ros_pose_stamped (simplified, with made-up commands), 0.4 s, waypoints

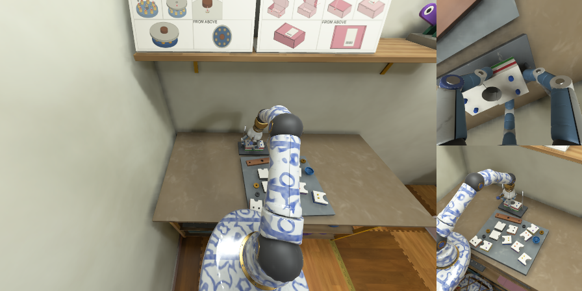R 662 -43 62, 11 15 -98, 80 58 18, 60, tips 0 -39 146, 28 17 145, -35 21 146. Base. Camera 17 152 776, 66 1 -75, 1 -100 0
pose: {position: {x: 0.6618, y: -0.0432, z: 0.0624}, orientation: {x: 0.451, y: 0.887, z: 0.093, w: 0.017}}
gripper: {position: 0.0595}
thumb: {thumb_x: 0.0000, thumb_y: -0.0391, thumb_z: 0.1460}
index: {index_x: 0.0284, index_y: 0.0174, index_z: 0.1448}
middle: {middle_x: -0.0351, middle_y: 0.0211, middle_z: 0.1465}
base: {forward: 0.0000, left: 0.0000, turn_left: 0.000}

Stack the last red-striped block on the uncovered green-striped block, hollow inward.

pose: {position: {x: 0.6627, y: -0.0438, z: 0.0605}, orientation: {x: 0.453, y: 0.886, z: 0.093, w: 0.017}}
gripper: {position: 0.0649}
thumb: {thumb_x: 0.0000, thumb_y: -0.0424, thumb_z: 0.1460}
index: {index_x: 0.0313, index_y: 0.0194, index_z: 0.1448}
middle: {middle_x: -0.0372, middle_y: 0.0217, middle_z: 0.1465}
base: {forward: 0.0000, left: -0.0001, turn_left: 0.000}
